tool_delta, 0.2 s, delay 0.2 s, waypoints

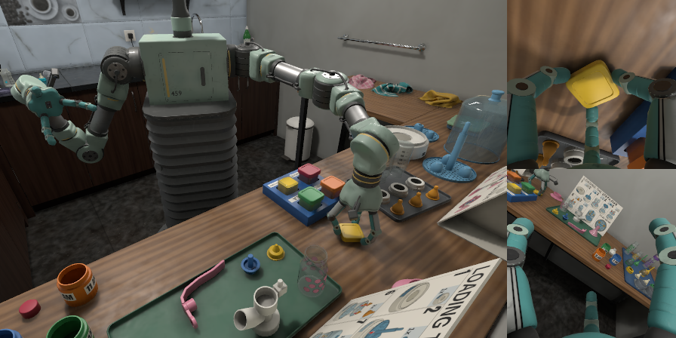R -521 283 741, 76 7 -64, -64 -6 -77, 142, tips 0 -82 147, 71 41 147, -71 41 147. L 255 507 533, 0 100 0, -100 0 -1, 58, tips 0 36 146, 33 -19 146, -33 -18 146. Base. Camera 528, 0 52 85, 100 -1 0

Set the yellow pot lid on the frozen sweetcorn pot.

R500500500500500500500 L467529416500500527485t500484496i478512492m522512492 B500500500
